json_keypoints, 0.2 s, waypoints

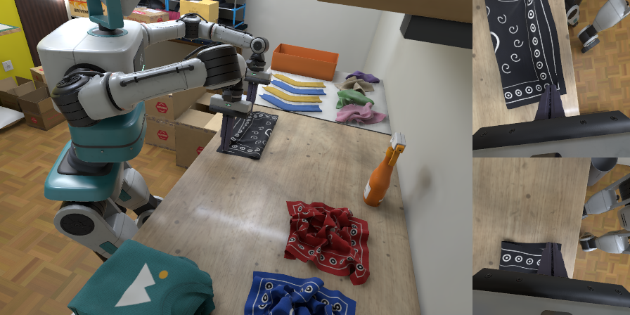R 404 -19 884, -8 -17 -98, -89 45 0, 2. L 534 260 883, -9 -18 -98, -90 44 0, 2. Base. Camera 284 -887 1466, 15 80 -58, 99 -12 9
{"right": {"points": [413.7, 1.3, 1002.0, 413.4, -24.3, 884.3, 393.8, -14.5, 884.2]}, "left": {"points": [544.9, 282.1, 1001.0, 524.7, 265.3, 883.4, 544.1, 255.6, 883.4]}, "base": [0.0, 0.0, 0.000]}

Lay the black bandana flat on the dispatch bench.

{"right": {"points": [412.2, 2.1, 997.0, 411.3, -23.2, 879.2, 392.4, -13.8, 879.3]}, "left": {"points": [542.2, 283.4, 997.0, 522.8, 266.2, 879.4, 540.7, 257.3, 879.4]}}
